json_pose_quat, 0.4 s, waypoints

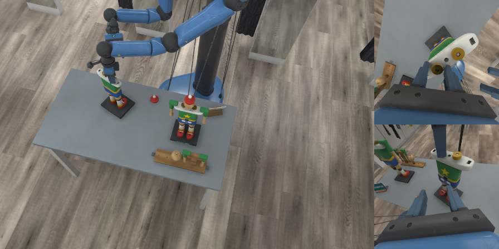R 491 -204 303, 49 67 -56, 81 -59 0, 50. L 609 -102 321, 0 0 -100, -68 -73 0, 39. Base. Camera 1070 760 1637, -36 -27 -89, -68 74 5
{"right": {"position": [0.491, -0.204, 0.303], "rotation": [0.213, -0.787, -0.398, -0.420], "gripper": 0.050}, "left": {"position": [0.609, -0.102, 0.321], "rotation": [0.001, 0.930, -0.367, 0.001], "gripper": 0.039}, "base": [0.000, 0.000, 0.000]}

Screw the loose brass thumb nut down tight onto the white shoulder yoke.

{"left": {"rotation": [0.001, 0.930, -0.368, 0.001], "gripper": 0.000}}
